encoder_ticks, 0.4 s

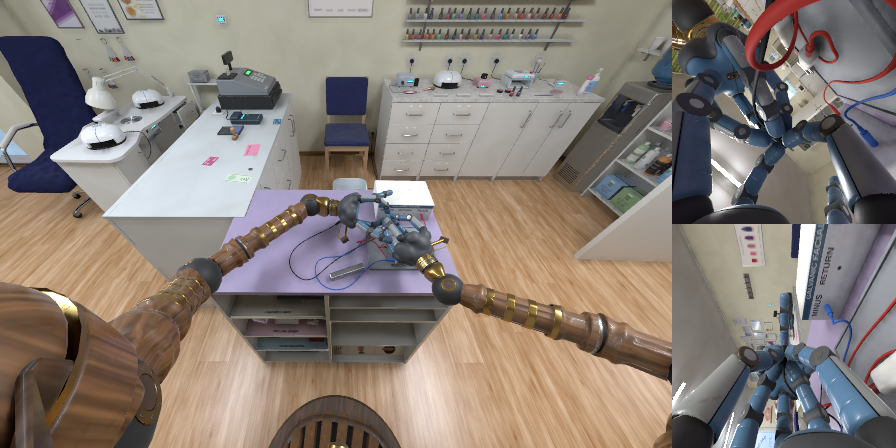R joints 62 68 -122 122 -54 -39 -23, 706 -69 128, 83 55 0, -39 59 -71, 7, tips 0 -13 180, 16 0 181, 0 14 180, -16 0 180. L joints 40 49 -79 79 137 -55 -88, 732 -65 127, 0 -100 0, -1 0 -100, 3, tips 0 10 162, 117 0 177, 0 -12 163, -125 0 174. Torso joints 356. Base. Camera 116 13 701, 68 12 -72, 17 -98 0
2757,2827,656,3434,1437,1609,1782,7,0,-13,180,16,0,181,0,14,180,-16,0,180,2498,2611,1151,2950,3609,1420,1045,3,0,10,162,117,0,177,0,-12,163,-125,0,174,356,0,0,2048

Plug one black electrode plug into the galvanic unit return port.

2756,2826,657,3432,1436,1610,1783,7,0,-13,179,3,0,181,0,14,179,-16,0,179,2497,2610,1151,2950,3609,1421,1044,0,0,2,156,117,0,177,0,2,152,-129,0,171,356,0,0,2048
